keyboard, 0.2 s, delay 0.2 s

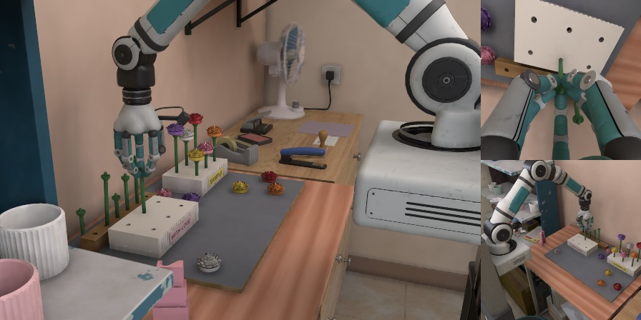R -214 358 993, 0 100 0, -85 0 -52, 14, tips 0 -14 147, 14 -5 147, 9 12 147, -9 12 147, -14 -4 146. Base. Camera 521, 0 32 95, 100 -1 0

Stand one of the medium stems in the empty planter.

> d1 f7 x14 thumb 0 -8 6 index 10 -3 7 middle 5 9 7 ring -6 9 8 little -9 -4 7
